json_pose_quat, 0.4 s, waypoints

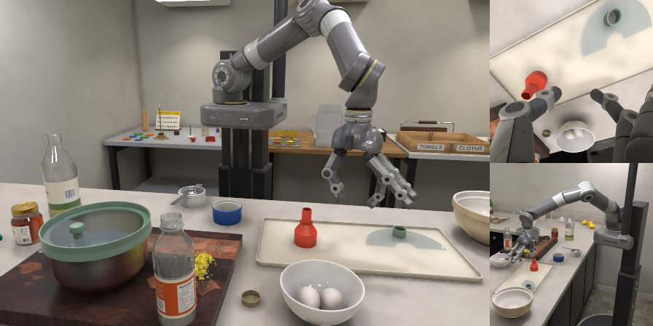R 494 492 147, 5 2 -100, 25 97 4, 50, tips 0 -29 176, 30 127 155, 0 44 178, -30 127 155. Base. Camera 1283 506 445, -90 -33 -28, -35 94 0
{"arm": {"position": [0.494, 0.492, 0.147], "rotation": [0.023, 0.125, 0.992, 0.015], "gripper": 0.050, "thumb": [0.000, -0.029, 0.176], "index": [0.030, 0.127, 0.155], "middle": [0.000, 0.044, 0.178], "ring": [-0.030, 0.127, 0.155]}, "base": [0.000, 0.000, 0.000]}

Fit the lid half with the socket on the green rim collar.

{"arm": {"position": [0.388, 0.606, 0.102], "rotation": [0.000, -0.112, 0.994, 0.001], "index": [0.030, 0.127, 0.154], "ring": [-0.030, 0.126, 0.155]}}
